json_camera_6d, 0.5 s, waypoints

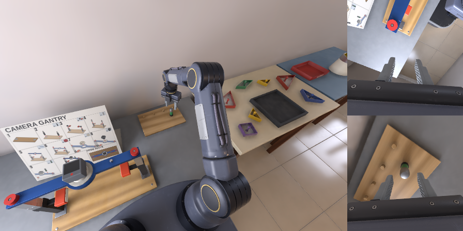R -14 -60 889, 0 63 78, 88 37 -30, 50. L -510 248 297, 0 62 78, 71 55 -44, 41. Base. Camera 759, 0 -63 -78
{"right": {"position": [-0.014, -0.060, 0.889], "rotation": [0.473, -0.684, 0.555, 0.881, 0.366, -0.300], "gripper": 0.050}, "left": {"position": [-0.510, 0.248, 0.297], "rotation": [0.703, -0.557, 0.442, 0.711, 0.550, -0.438], "gripper": 0.041}, "base": [0.000, 0.000, 0.000]}

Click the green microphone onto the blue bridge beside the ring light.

{"right": {"position": [-0.016, -0.015, 0.946], "rotation": [0.473, -0.687, 0.552, 0.881, 0.373, -0.291], "gripper": 0.043}, "left": {"position": [-0.510, 0.248, 0.297], "rotation": [0.703, -0.557, 0.442, 0.711, 0.550, -0.438], "gripper": 0.041}, "base": [0.000, 0.000, 0.000]}
